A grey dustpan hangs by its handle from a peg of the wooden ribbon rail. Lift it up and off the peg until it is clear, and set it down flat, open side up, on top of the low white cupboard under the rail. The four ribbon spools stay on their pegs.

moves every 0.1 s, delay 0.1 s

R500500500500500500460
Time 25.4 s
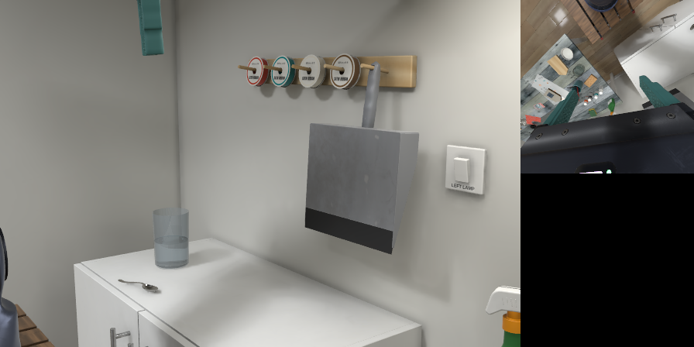C509 R467496453505600502479499598110e357451516

R501500501499497498460
R504501502498493496460
R506502504497488493500
R509504506496484491460
R509504508496481490480
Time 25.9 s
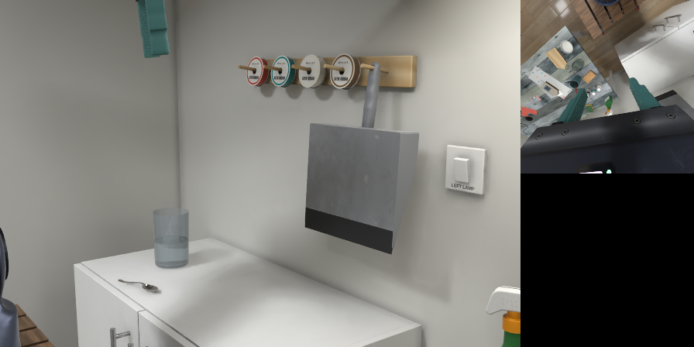C509 R468496454510600501470502595070e355451516

R510505508495480489500
R510504508495479489500
R511504509494479489500
R511505509494479489500
R511505510494479489500
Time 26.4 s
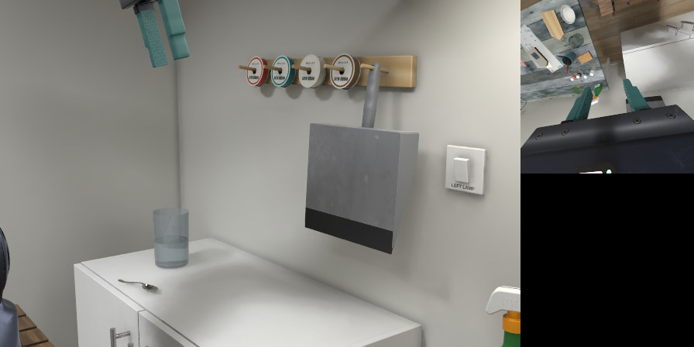C509 R472498457525597499444516581056e345453511

R511504510494479490500e480502486
R511504511494479490500
R512504511493479490500
R512504511493479490500
R512504512493479491500
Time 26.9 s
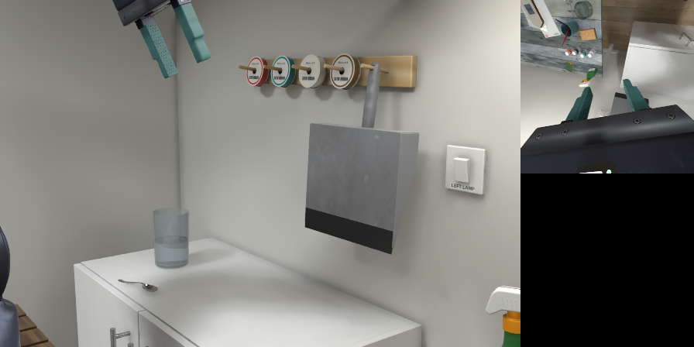C509 R477500462540592500426532559056e336454504

R512504512493479491500
R512504513493479491500
R512504513492479490500
R512504514492479490500
R513504515492479490500
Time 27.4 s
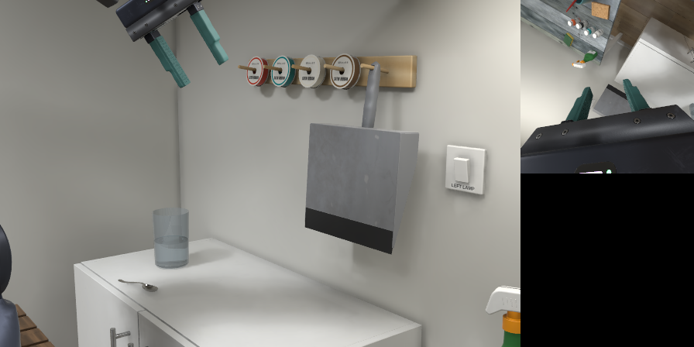C509 R482502467551586505417548529056e330452493

R513504515492480491500
R513504515492480491500
R513504516491480491500
R514504517491480490500
R514504518491480490500
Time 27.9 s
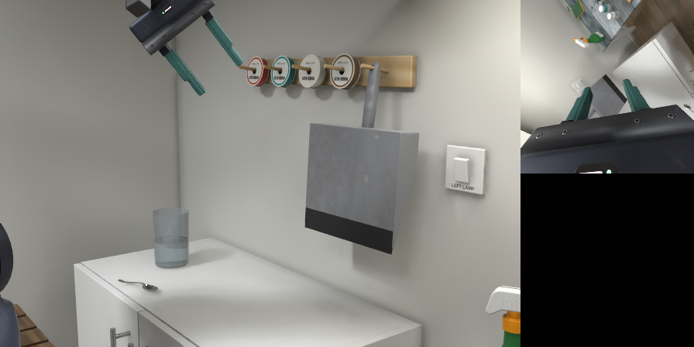C509 R488504474560579512421561497056e328449480

R514504518491480490500
R515504518491480490500
R515503519490480490500
R516503519490480490500
R516503520490480490500
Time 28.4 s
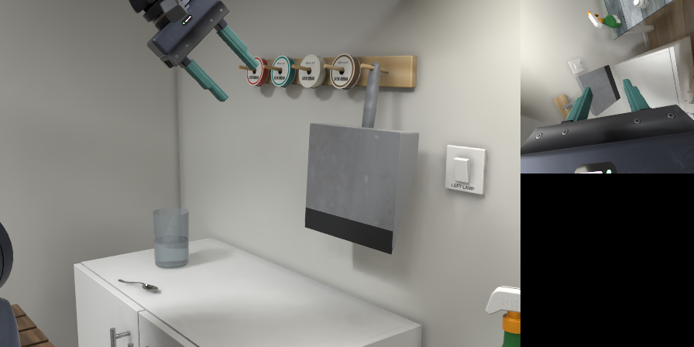C509 R494506482567572520436569467056e331445465

R516504521490481490500
R517504522490481490500
R517504523489481490500
R518503523489481490500
R519503525489482489500
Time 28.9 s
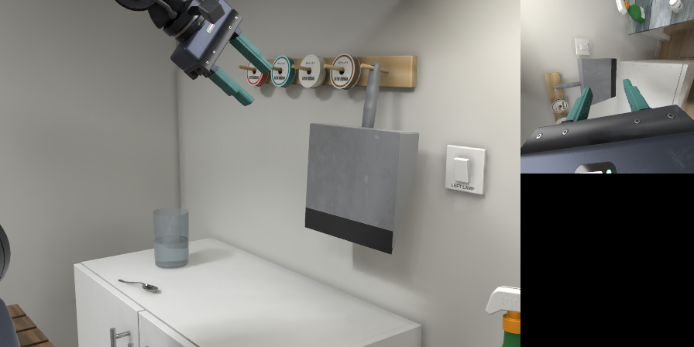C509 R501507491570565530460570440056e340439450

R520503525489482489500
R520503526488482489500
R521502527487482489500
R521502528487482490500
R523502529487482490500
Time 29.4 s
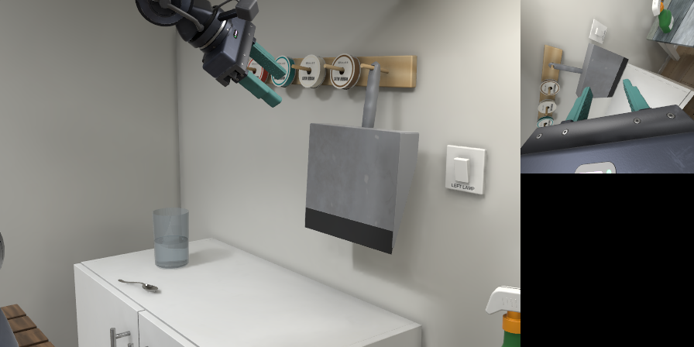C509 R510508502571560537490561422056e355433439

R524502530487483490500
R525502531486483490500
R525501533486483490500
R526502533485483491500
R528501535485483492500
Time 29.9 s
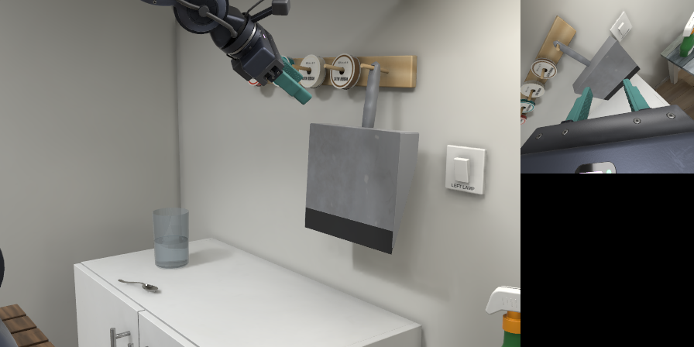C509 R520509516569558544519544412056e374429436

R529501536484484493500
R530501537484484493500
R530501538483484494500
R531501537483485495500
R530500536483486496500
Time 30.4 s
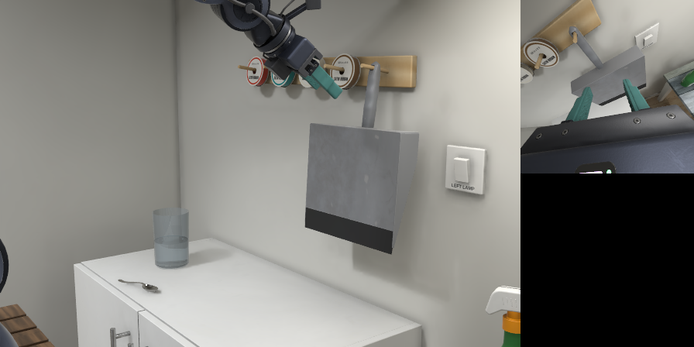C509 R532510531564562545544519412056e392427445

R527500532485488497500
R523499527487490498500
R516499518492493499500
R508499510
R503499503499499500500
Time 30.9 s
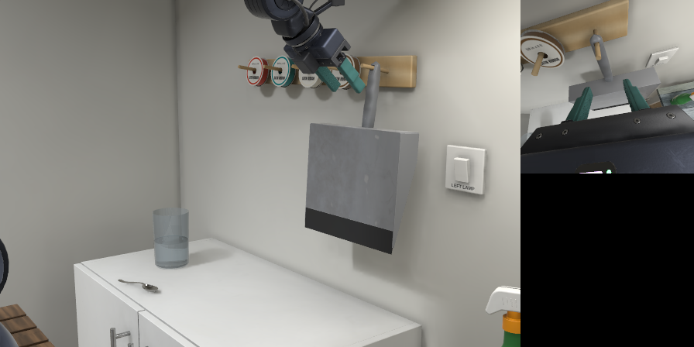C509 R542510543560568543558501418056e406427456

R500500501
hold
hold
R512502508
R524503516
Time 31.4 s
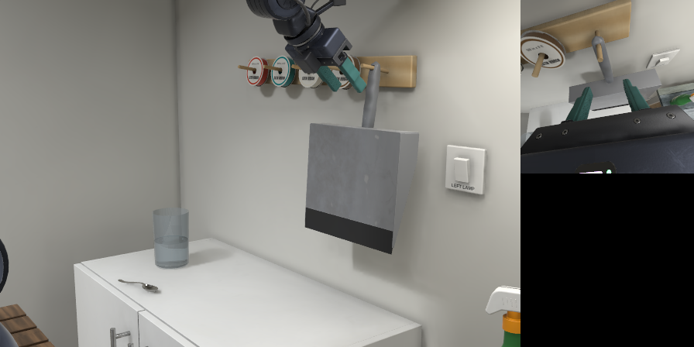C509 R542510544560568543558500418056e407427456

R534506523499500500500
R534504523
R529504519
R522503514
R513502508
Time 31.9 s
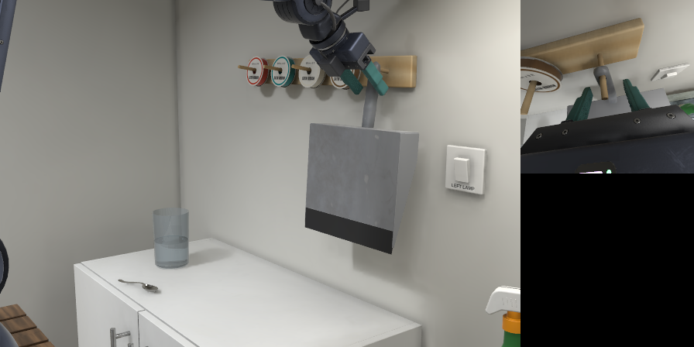C509 R555512552559569542558500418056e419430465

hold
hold
R500499500500500500460
hold
hold
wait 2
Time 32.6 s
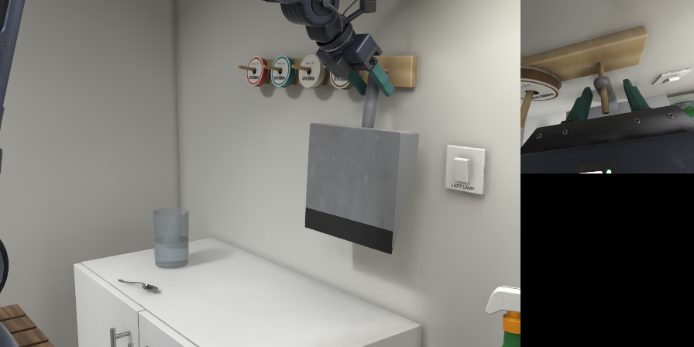C509 R557512554560569542558500418050e422430467

hold
hold
hold
hold
R500500500500500500490
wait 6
R496499498
R492497495
R486496491
R481495487
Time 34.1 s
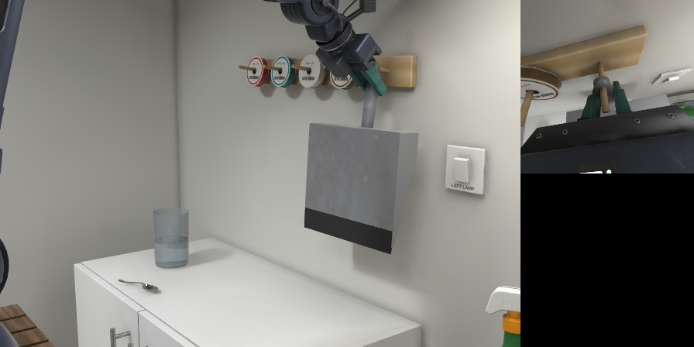C509 R557512553559569542558500418022e421430467

R477494485
R474493483
R474492483
R476491484
R483493489500500500500
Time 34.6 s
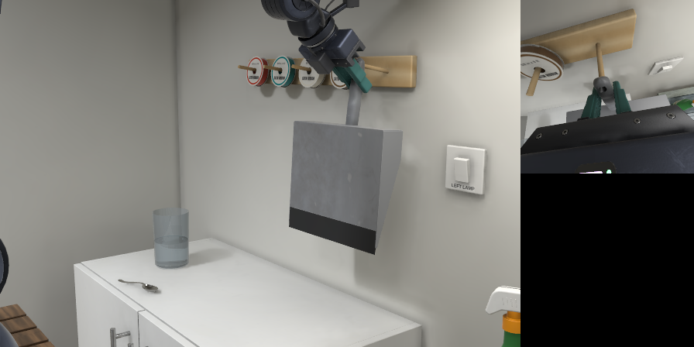C509 R548510547560568542558500418022e412428460

hold
hold
hold
hold
R501505497500505500504
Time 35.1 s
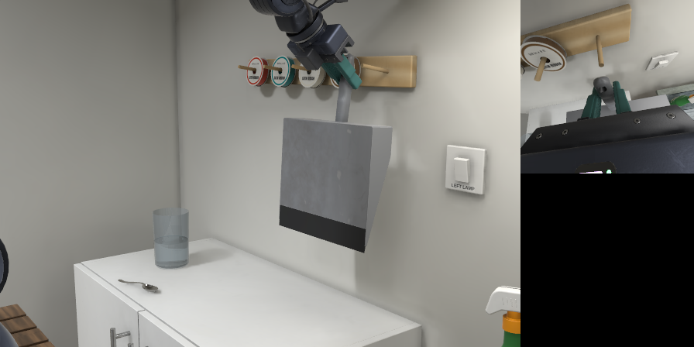C509 R543509544560568542558500418022e408427457

R501510494501511499500
R500515493501514498500
R499515493501515497500
R498515495501515497500
R497516496501515498500
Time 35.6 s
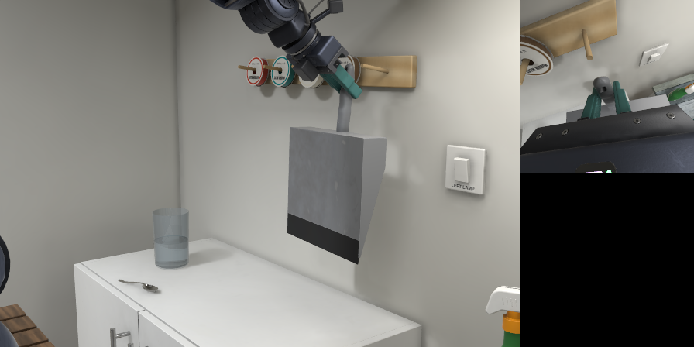C509 R544513542568566533544499410022e408427457

R497517497501515497500
R496518497501515497500
R494522500501516496500
R492526502502519495500
R489533506501521493500
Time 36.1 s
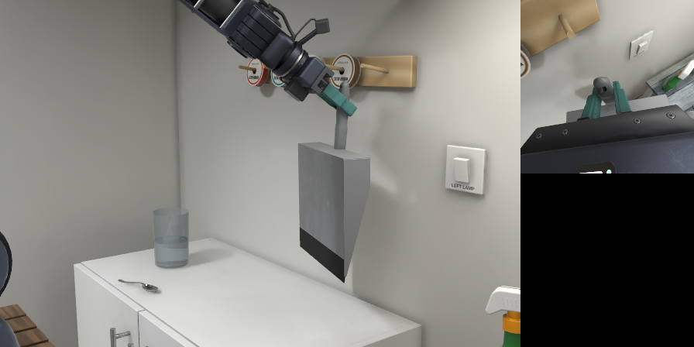C509 R542522541577562517523499403022e409428461

R486537511501522492500
R482542518501521490500
R478546524500520488500
R474547528499516487500
R470545528498512486500
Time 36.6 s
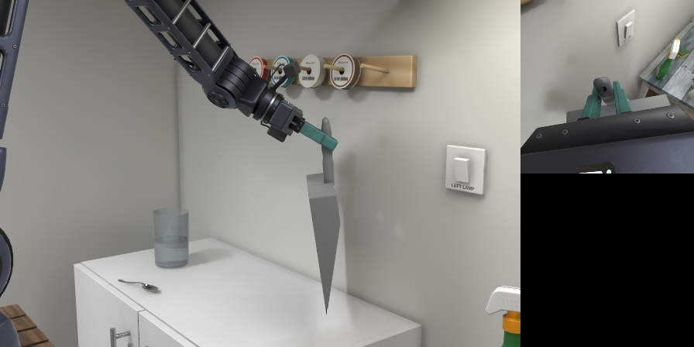C509 R535539547587550493492499400022e417431476

R467539524498507486500
R465530518498504486500
R463521512498501489500
R459516509499500493500
R452517509
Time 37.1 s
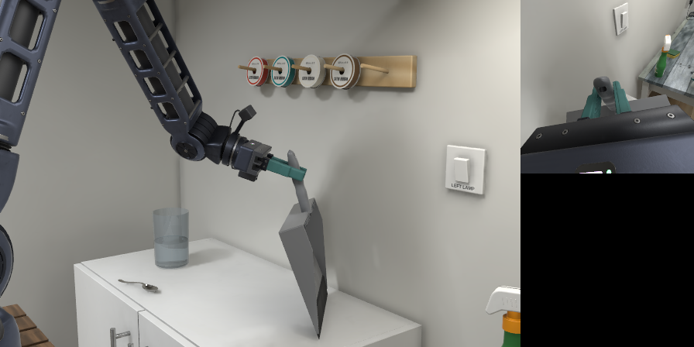C509 R521553555594531484483500401022e422438497

R445523511500500503500
R441530511501500507500
R439536511502500511500
R440541511502500513500
R442546510502500516500
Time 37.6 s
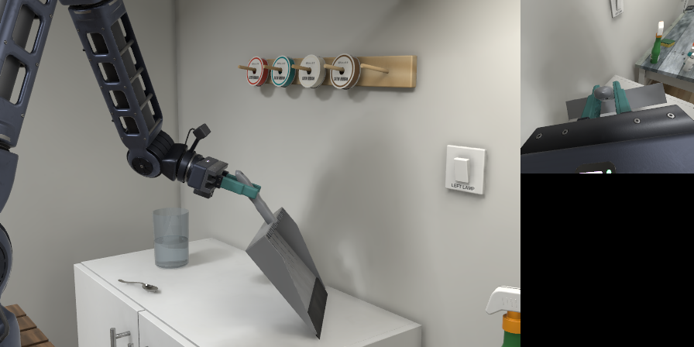C509 R497564560592535484483500401022e417440503

R445551510503500517500
R449554509503500518500
R453558509503500517500
R457562508503500517500e510517529
R463564507502500514500
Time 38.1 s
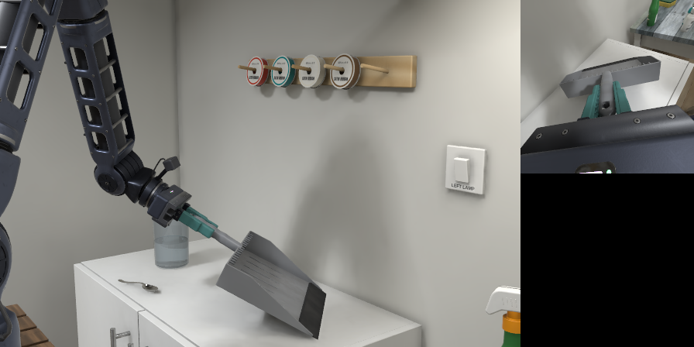C509 R475586563583554486483500401022e416443511

R469563505502500513500
R476557504502500510500
R483548502
R489537502
R493527501500500503500
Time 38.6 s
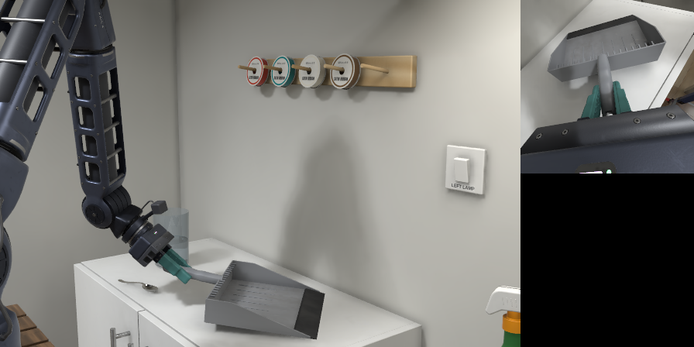C509 R463610565575565487483500401022e419454527

R496517501
hold
hold
hold
R500501499500500501524
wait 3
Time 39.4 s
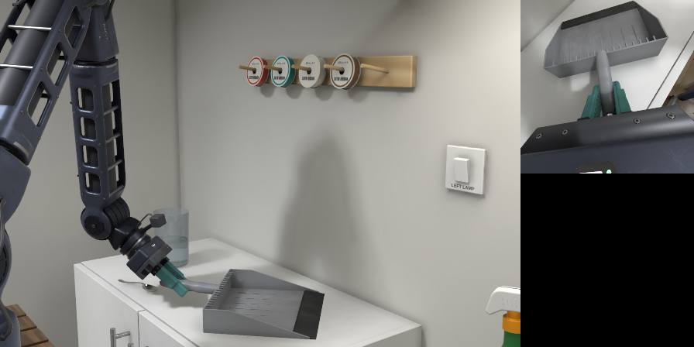C509 R462616566574566488483500401022e420458533

hold
hold
hold
hold
R499498501500500500539
R492489502
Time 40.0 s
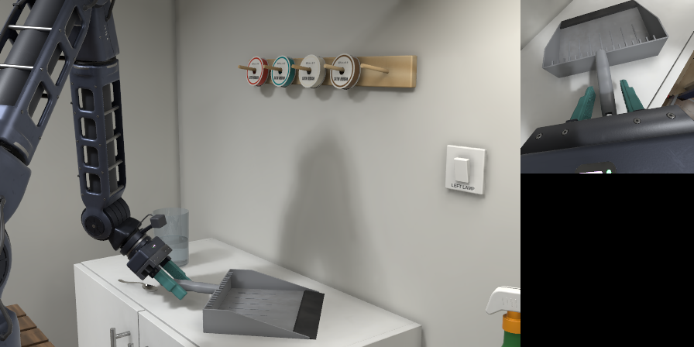C509 R462616565573567487483500401046e421458533

R483479504
R476467504
R474459505
R476453504
R478450504
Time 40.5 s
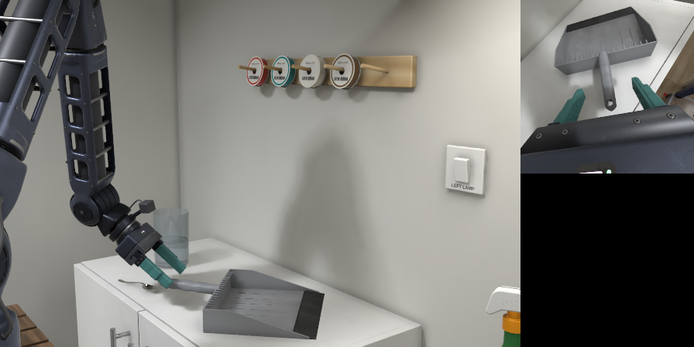C509 R455607567573567488484500401085e416452526

R482453504
R485460503
R491474502
hold
hold
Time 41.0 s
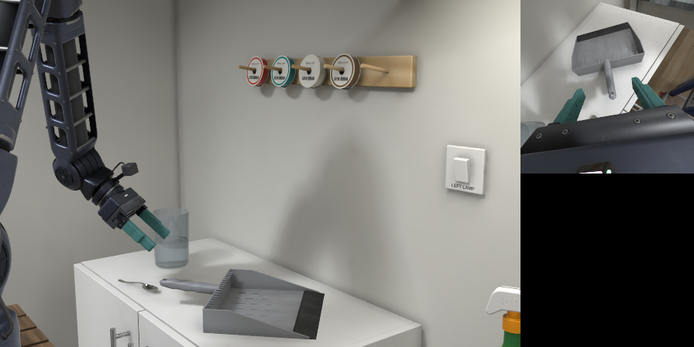C509 R447589568573567488484500401085e410442511

hold
hold
hold
hold
hold
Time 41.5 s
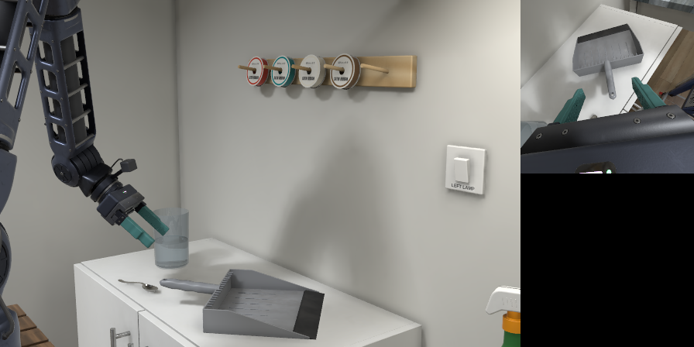C509 R447588568573567487483500401085e410442510

hold
hold
hold
hold
hold
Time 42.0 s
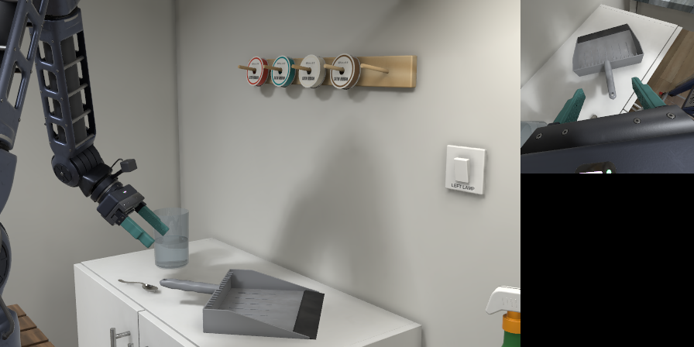C509 R447588568573567487483500401085e410442510

done
